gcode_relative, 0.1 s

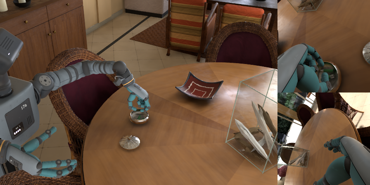R 460 -164 298, 43 90 -8, 83 -42 -37, 96, tips 15 -12 123, 21 106 124, 4 106 125, -13 107 122, -28 104 102. L 453 357 61, 0 -17 -99, -97 -23 4, 7, tips 17 -31 106, 18 -63 108, 6 -43 74, -10 -41 65, -22 -40 58. Camera 882 -593 846, -34 76 -55, 91 42 1

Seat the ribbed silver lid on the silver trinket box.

T2 G91 G1 X2.4 Y-18.4 Z2.2 A-1.7 B-1.5 C3.1 S6.8
